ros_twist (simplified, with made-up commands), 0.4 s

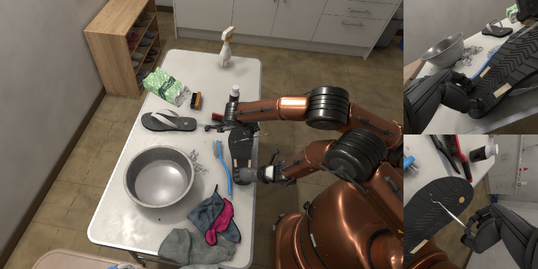R 441 -275 123, -46 24 -86, -18 -97 -17, 0, tips 14 27 90, 17 40 91, 5 38 54, -8 36 48. L 459 -149 39, 9 -39 -92, -98 -18 -2, 30, tips 13 -18 104, 18 -60 105, 3 -61 105, -10 -61 102. Camera 551 380 947, 10 -61 -79, -98 -17 1

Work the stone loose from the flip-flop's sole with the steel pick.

right_twist: {linear: {x: 0.030, y: -0.022, z: 0.038}, angular: {x: 0.03, y: -0.11, z: 0.14}}
right_gripper: {position: 0.000}
right_thumb: {thumb_x: 0.000, thumb_y: 0.000, thumb_z: 0.000}
right_index: {index_x: 0.000, index_y: 0.000, index_z: 0.000}
right_middle: {middle_x: 0.000, middle_y: 0.000, middle_z: 0.000}
right_ring: {ring_x: 0.000, ring_y: 0.000, ring_z: 0.000}
left_twist: {linear: {x: -0.002, y: 0.004, z: 0.018}, angular: {x: 0.00, y: 0.00, z: 0.00}}
left_gripper: {position: 0.081}
left_thumb: {thumb_x: 0.000, thumb_y: 0.095, thumb_z: -0.012}
left_index: {index_x: 0.000, index_y: -0.064, index_z: 0.000}
left_middle: {middle_x: 0.001, middle_y: -0.093, middle_z: -0.007}
left_ring: {ring_x: 0.000, ring_y: -0.069, ring_z: 0.000}
